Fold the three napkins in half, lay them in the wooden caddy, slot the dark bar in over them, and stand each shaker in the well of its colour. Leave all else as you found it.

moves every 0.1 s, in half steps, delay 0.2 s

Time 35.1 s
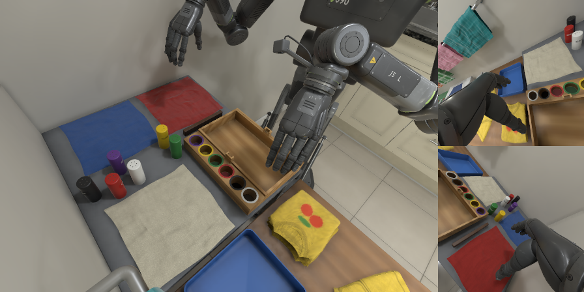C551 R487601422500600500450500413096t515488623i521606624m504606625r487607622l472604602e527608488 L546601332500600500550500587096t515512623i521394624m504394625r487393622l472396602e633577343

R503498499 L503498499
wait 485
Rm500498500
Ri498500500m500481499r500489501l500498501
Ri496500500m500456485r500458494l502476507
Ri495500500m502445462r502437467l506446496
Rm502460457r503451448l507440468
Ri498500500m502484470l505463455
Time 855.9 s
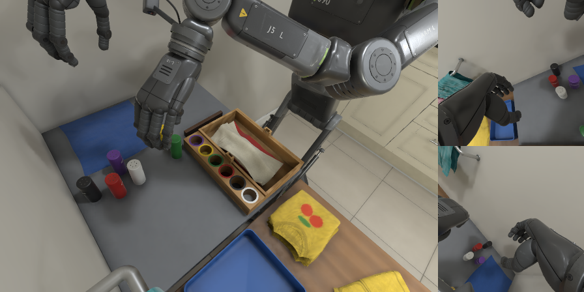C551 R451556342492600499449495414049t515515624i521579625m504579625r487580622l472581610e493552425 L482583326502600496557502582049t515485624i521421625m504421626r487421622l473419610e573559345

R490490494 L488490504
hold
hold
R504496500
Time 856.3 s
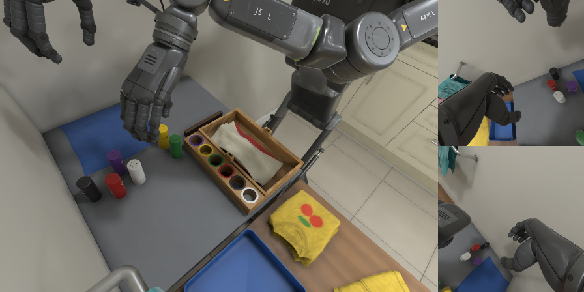C551 R447554340493600501451497413049t515515624i521579625m504579625r487580622l472581610e494543422 L478581327503600496555502583049t515485624i521421625m504421626r487421622l473419610e569551348

L504498500
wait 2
R508496503 L508498503
R511494502
hold
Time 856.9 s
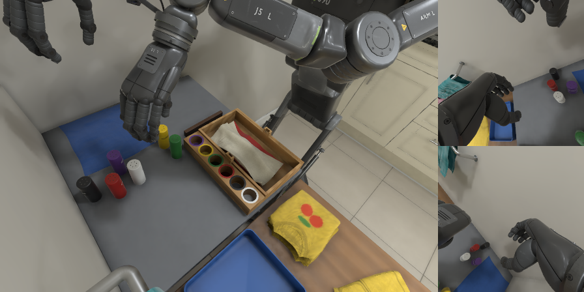C551 R447554340493600500451497413049t515515624i521579625m504579625r487580622l472581610e494543422 L478581327503600496555502583049t515485624i521421625m504421626r487421622l473419610e568551349

hold
L504496500
hold
L504498500
R504504500e502504497 L504504500e496510507
R504516500e504518493 L504516500e495526511
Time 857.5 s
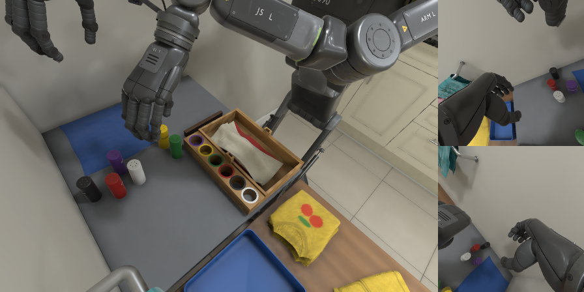C551 R448554340493600500451497413049t515515624i521579625m504579625r487580622l472581610e494544422 L478581327503600496555502583049t515485624i521421625m504421626r487421622l473419610e569551348

R504532500e504534493 L504530500e494542513
R503544499e504544493 L503542499e494552513
R502550501e502550494 L503550499e494556510
R503546499e502550494 L503548499e495554508
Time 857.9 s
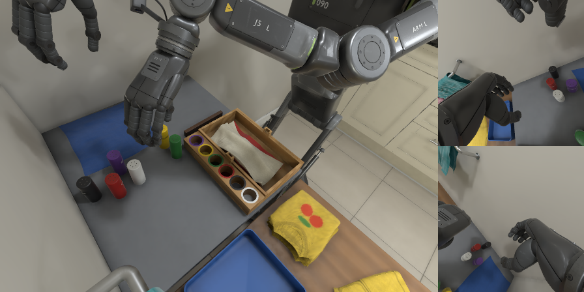C551 R448558340493600500451497413049t515515624i521579625m504579625r487580622l472581610e494548421 L478586327503600496555502583049t515485624i521421625m504421626r487421622l473419610e569556349

R504540500e502544494 L504540500e494550506
R504536500e499540494 L504536500e494544506
R503530502e499534494 L504530500500500500500e493538503
R502530501e497534493 L503530499e494538501
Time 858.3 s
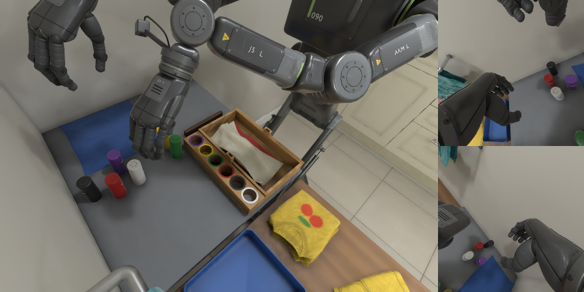C551 R448568340493600500451497413049t515515624i521579625m504579625r487580622l472581610e494558421 L478595327503600496555502583049t515485624i521421625m504421626r487421622l473419610e568568351

R503534499e497540493 L503536499e493544500
R503538499e497544493 L503538499e493550500
R503540499e497548493 L503540499e494552501
R504538500e495546492 L502538501e493550500
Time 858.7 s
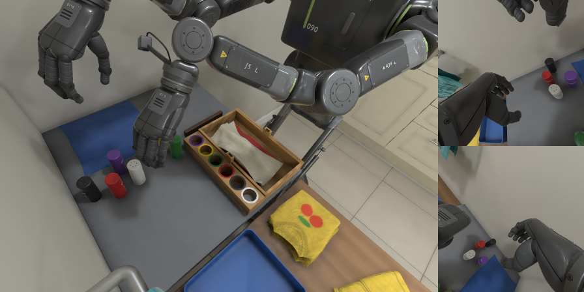C551 R448575340493600500451497413049t515515624i521579625m504579625r487580622l472581610e494566420 L478603327503600496555502583049t515485624i521421625m504421626r487421622l473419610e567576351

R504542500e495548492 L504542500e493552500
R504538500e494544494 L504538500e493550500
R502534501e495542492 L504534500e493548500
R502532501e494542491 L503534499e491548499
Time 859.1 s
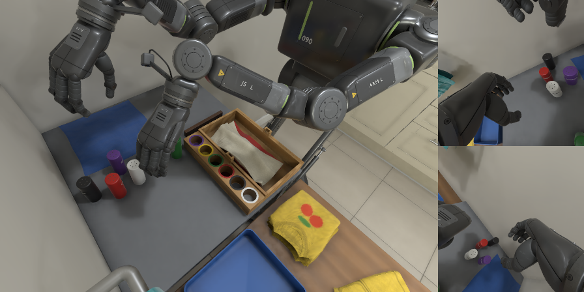C551 R448584340493600500451497413049t515515624i521579625m504579625r487580622l472581610e493576419 L478611327503600496555502583049t515485624i521421625m504421626r487421622l473419610e566587351

R504534500e494544491 L502536501e491550499
R504534500e493546493 L503534502e491550499
R504530500e492544490 L503530502e490550501
R503526502e492544490 L504526500e487552501
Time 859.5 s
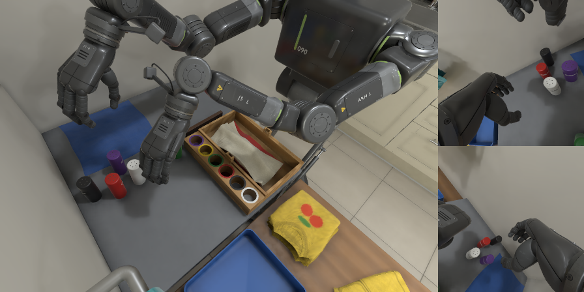C551 R448591340493600500451497413049t515515624i521579625m504579625r487580622l472581610e492586418 L478619327503600496555502583049t515485624i521421625m504421626r487421622l473419610e565597351

R506518502e491536487 L504518500e487546501
R504504500e496518491 Le490528505
R504496500 L503496499
hold
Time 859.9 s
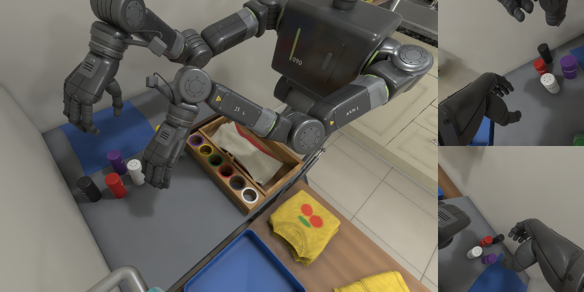C551 R448597340493600500451497413049t515515624i521579625m504579625r487580622l472581610e490595417 L478624327503600496555502583049t515485624i521421625m504421626r487421622l473419610e564608351

hold
hold
hold
hold
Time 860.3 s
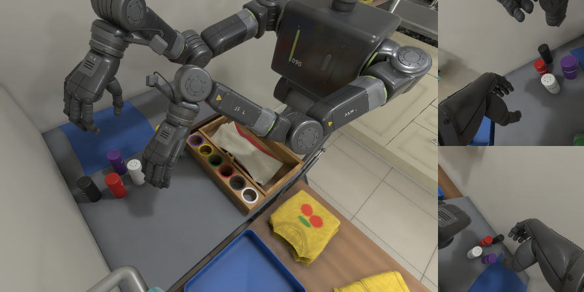C551 R448596340493600500451496413049t515515624i521579625m504579625r487580622l472581610e490596416 L479623327503600496555502583049t515485624i521421625m504421626r487421622l473419610e563609351

Re512506484
R504496500e522510476
Re527510472 L504498500
hold
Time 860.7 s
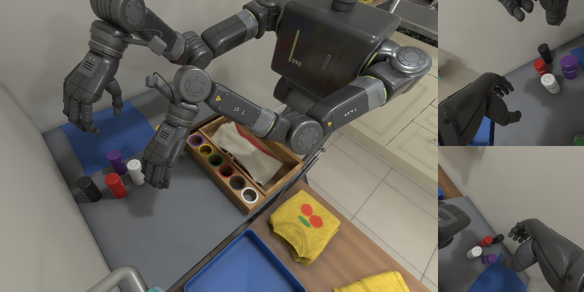C551 R448596340493600500451497413049t515515624i521579625m504579625r487580622l472581610e491596415 L478624327503600496555502583049t515485624i521421625m504421626r487421622l473419610e563609351

hold
hold
hold
B500500496
B502499483
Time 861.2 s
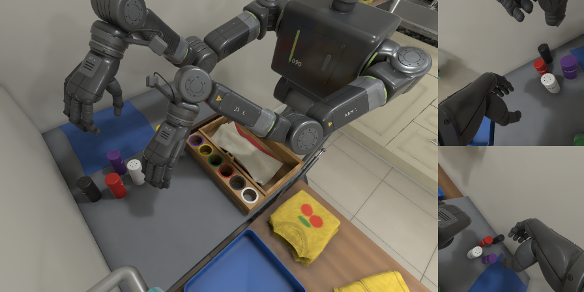C551 R448596340493600500451497413049t515515624i521579625m504579625r487580622l472581610e494597412 L479624327503600496555502583049t515485624i521421625m504421626r487421622l473419610e563609351

B505498466
B507498451
B508497441
B509496435
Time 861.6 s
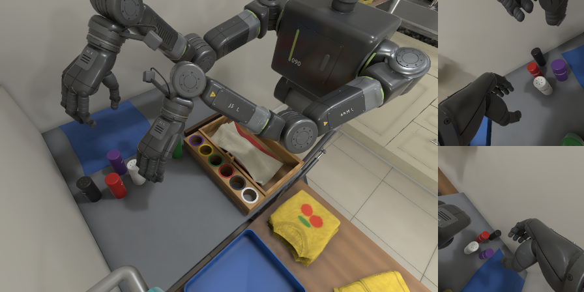C551 R443596347492600501446497416049t515515624i521579625m504579625r487580622l472581610e492597417 L473623333502600496560502580049t515485624i521421625m504421626r487421622l473419610e558609353

B509496435
R503498502 B508497442
B507498452
B505499467
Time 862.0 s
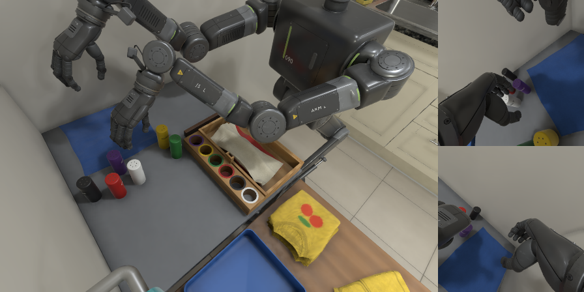C551 R425596377493600502432497427049t515515624i521579625m504579625r487580622l472581610e487597436 L452624357502600495574502568049t515485624i521421625m504421626r487421622l473419610e540609361

B502499484
hold
hold
hold
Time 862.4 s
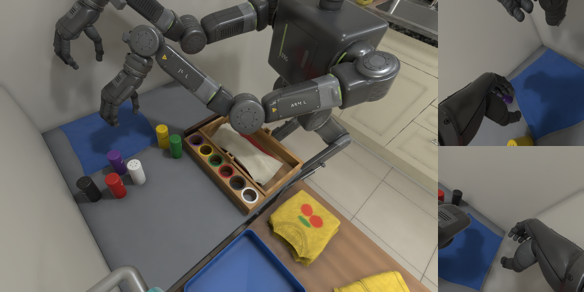C551 R418596395493600503424497435049t515515624i521579625m504579625r487580622l472581610e486598447 L443624373501600495580502559049t515485624i521421625m504421626r487421622l473419610e530609367

hold
hold
hold
hold
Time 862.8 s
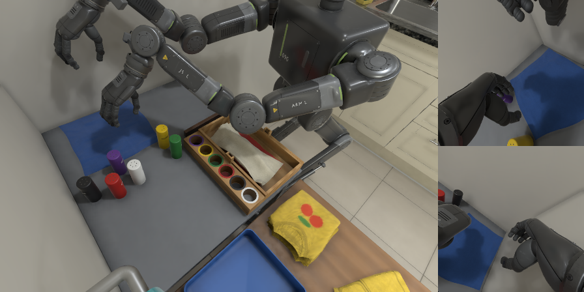C551 R419596395493600503424497435049t515515624i521579625m504579625r487580622l472581610e486597447 L443624372501600495580502560049t515485624i521421625m504421626r487421622l473419610e531609367

L500502496
L495510492i500499500e499494490
L491516487e499492487
L488518485502500501500e500492486
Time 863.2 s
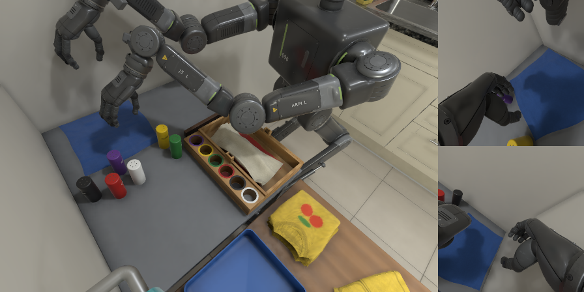C551 R419596395493600503424497435049t515515624i521579625m504579625r487580622l472581610e486597447 L443624372501600495580502560049t515485624i521421625m504421626r487421622l473419610e531609367

L486524484e500492486
L486528484t500501500m500499499r500499500l500499500e501492484
L488532485e499492483
L488534485502500501500m500499500e501492484
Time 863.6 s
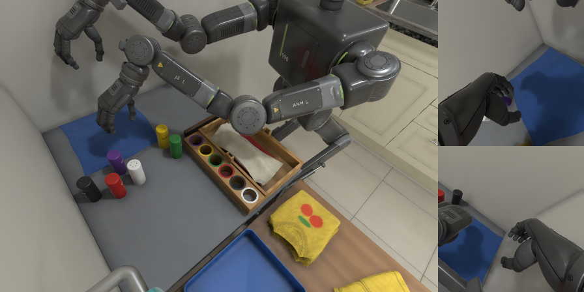C551 R419596395493600503424497435049t515515624i521579625m504579625r487580622l472581610e486597447 L440629370501600496580502560049t515485624i521421625m504421626r487421622l473418610e531608364

L489538484e501492487
L490538486i500499500e502494489
L494542487e500496488
L496540488e502498489
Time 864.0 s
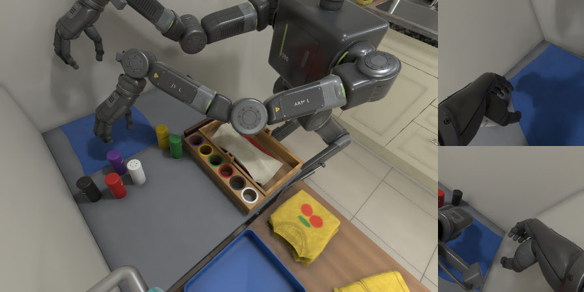C551 R419596395493600503424497435049t515515624i521579625m504579625r487580622l472581610e486597447 L437637367501600496580501559051t515486624i521421625m504420625r487420622l473418610e531606361

L499538490e502500489
L503536495e503500492
L505534496e502502494
L504528498e502502497
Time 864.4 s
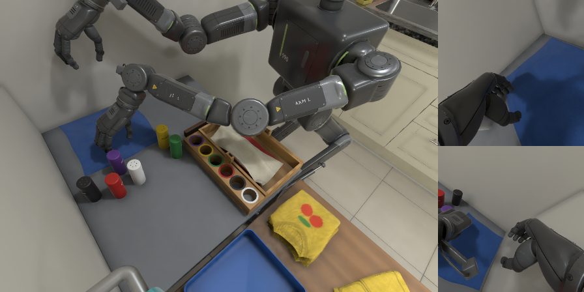C551 R419596395493600503424497435049t515515624i521579625m504579625r487580622l472581610e486598447 L435645365501600496580502559051t515486624i521420625m504420625r487420622l473418610e531606358

L504524500e501504498
L503516499
L503512499e500496500
L503510499e498494499
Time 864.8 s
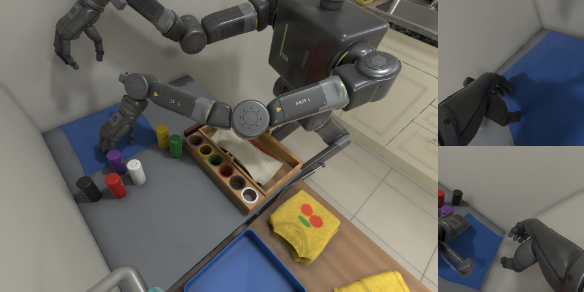C551 R419596395493600503424497435049t515515624i521579625m504579625r487580622l472581610e486598447 L436651365501600496580502560051t515486624i521420625m504420625r487420622l473418610e532607357

L503504499e498492499
L504506498e498496499
Le500498500
L504506498t501501500
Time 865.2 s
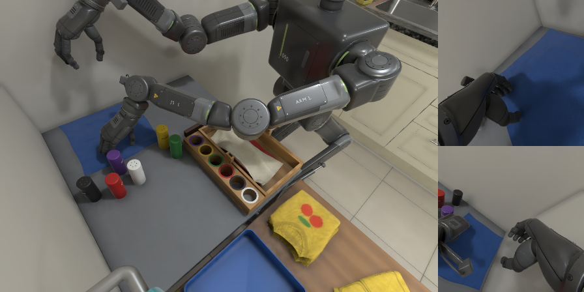C551 R419596395493600503424497435049t515515624i521579625m504579625r487580622l472581610e486598447 L436652365501600496580502559051t514486624i521420625m504420625r487420622l473418610e531606356

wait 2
Lt501497500i500501500m500501500r500504500l500504500
Lt501492500i500504500m500502500r500506500l500506500
Lt501488499i500506499m500503499
Lt501487499i500507499m500503499
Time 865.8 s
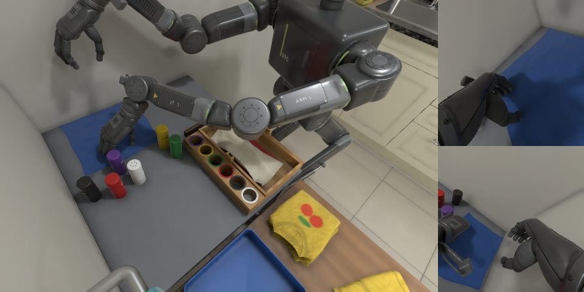C551 R419596395493600503424497435049t515515624i521579625m504579625r487580622l472581610e486597447 L436653364501600497580501559051t515487624i521420625m504420625r487421622l473419610e531605356

Lt502483498i499507499m500504499r500502500l500502500
Lt501500501i500497501m500500501r500497500l500497500
Lt501501501i500497501m500500501r500498500l500498500
hold
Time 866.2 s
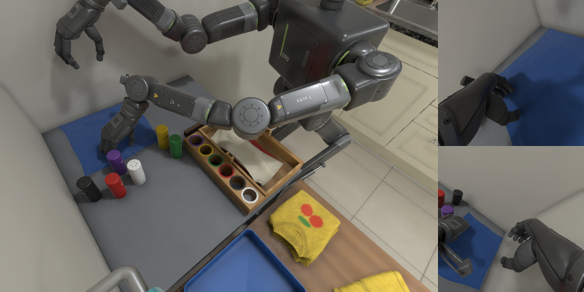C551 R419596395493600503424497435049t515515624i521579625m504579625r487580622l472581610e486597447 L436653365501600497580501559040t514481624i521427624m504424624r487426622l473424610e531605356

Lt500498500i500501500r500504500l499504500
Lt501493499i500504500m500502500r500506500l499506500
Lt501488498i500506499m500503499
hold
